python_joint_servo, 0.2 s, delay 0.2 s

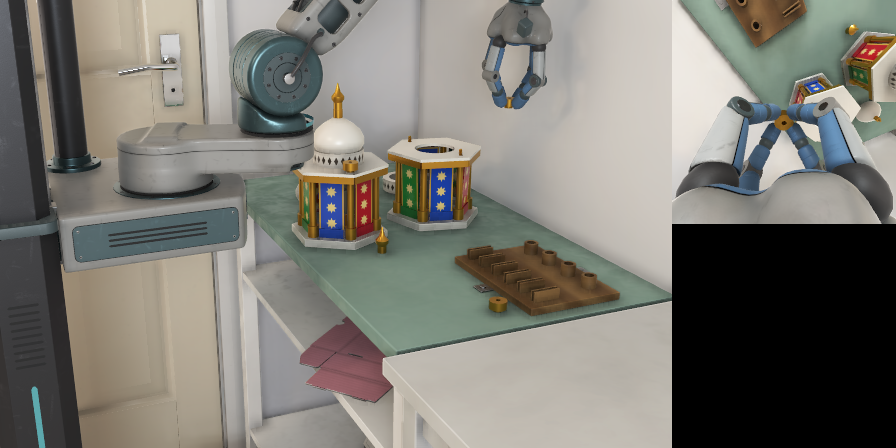R joints 20 -20 37 63 -40 81 -65, 657 16 1009, -6 10 -99, -25 96 11, 20, tips 0 -19 157, 19 0 157, 0 20 157, -20 0 157. Torso joints 583. Base. Camera -173 -1286 1304, 34 88 -33, 93 -37 -1
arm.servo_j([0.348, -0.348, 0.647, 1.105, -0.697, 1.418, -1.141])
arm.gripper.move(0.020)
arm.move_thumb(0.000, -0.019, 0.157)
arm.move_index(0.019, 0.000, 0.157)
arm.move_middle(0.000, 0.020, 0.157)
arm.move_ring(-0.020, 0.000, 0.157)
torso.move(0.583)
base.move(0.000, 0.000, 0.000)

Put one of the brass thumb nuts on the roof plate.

arm.servo_j([0.009, 0.134, 0.593, 1.122, -0.930, 1.469, -1.120])
arm.gripper.move(0.005)
arm.move_thumb(0.000, -0.006, 0.150)
arm.move_index(-0.002, 0.000, 0.145)
arm.move_middle(0.000, -0.001, 0.145)
arm.move_ring(0.001, 0.000, 0.145)
